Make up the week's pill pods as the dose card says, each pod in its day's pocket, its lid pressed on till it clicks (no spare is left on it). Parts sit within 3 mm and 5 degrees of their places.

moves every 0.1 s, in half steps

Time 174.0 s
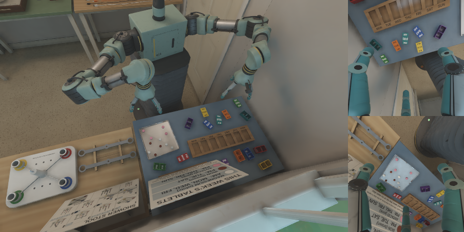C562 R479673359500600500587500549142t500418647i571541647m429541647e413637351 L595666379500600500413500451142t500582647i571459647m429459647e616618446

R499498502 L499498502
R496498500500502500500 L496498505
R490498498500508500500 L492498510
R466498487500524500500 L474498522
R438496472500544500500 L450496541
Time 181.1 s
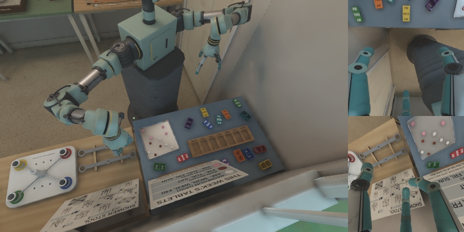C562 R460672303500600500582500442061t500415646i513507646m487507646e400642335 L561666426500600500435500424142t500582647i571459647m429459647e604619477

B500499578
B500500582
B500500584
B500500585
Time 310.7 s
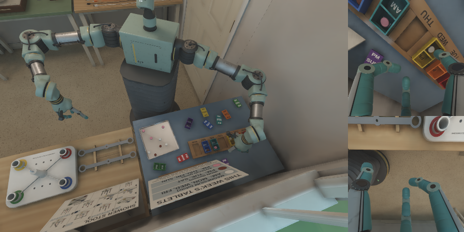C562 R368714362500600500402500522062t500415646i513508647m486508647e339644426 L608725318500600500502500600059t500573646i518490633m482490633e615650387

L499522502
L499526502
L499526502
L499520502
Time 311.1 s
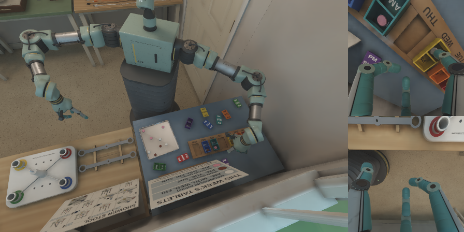C562 R368714362500600500402500522062t500415646i513508647m486508647e339644426 L608729318500600500502500600059t500573646i518490633m482490633e614651387

L499512504
L499504508
L498500512
hold
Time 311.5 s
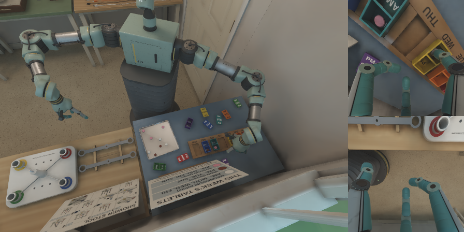C562 R368714362500600500402500522062t500415646i513508647m486508647e339644426 L608730319500600500502500600060t500573646i518490633m482490633e614652387

L497498507t500499501
L498498506
L499494504
L499488504t500498501
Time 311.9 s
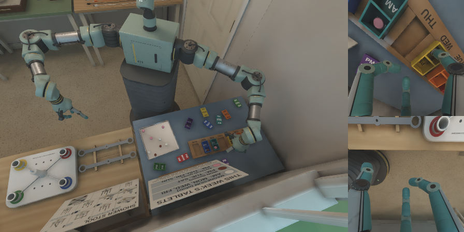C562 R368714362500600500402500522062t500415646i513508647m486508647e339644426 L608730320500600500502500600059t500572647i518490633m482490633e614651387

L501480503t500498500
L501468503t500500499
L499456502t500501499
L499454502
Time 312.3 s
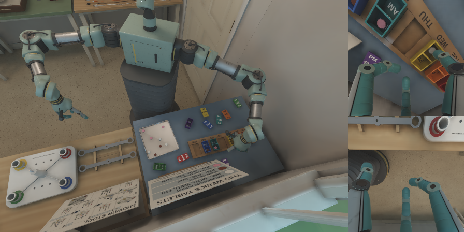C562 R368714362500600500402500522062t500415646i513508647m486508647e339644426 L608725320500600500502500600059t500572647i518490633m482490633e615651388

L499460502t500501500
L499472502
hold
hold
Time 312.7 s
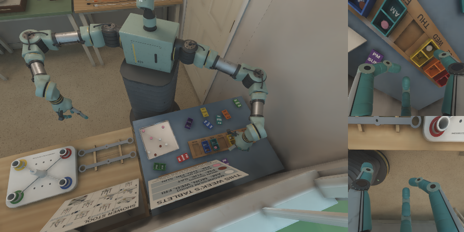C562 R368714362500600500402500522062t500415646i513508647m486508647e339644426 L608722320500600500502500600059t500573647i518490633m482490633e615650389

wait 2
L499500502
L497504501
L498512499
L498516499
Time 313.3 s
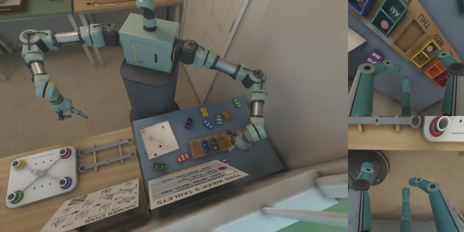C562 R368714362500600500402500522062t500415646i513508647m486508647e339644426 L608723320500600500502500600059t500573647i518490633m482490633e615650389

L500514500
L500510500
L499514502
L499522502
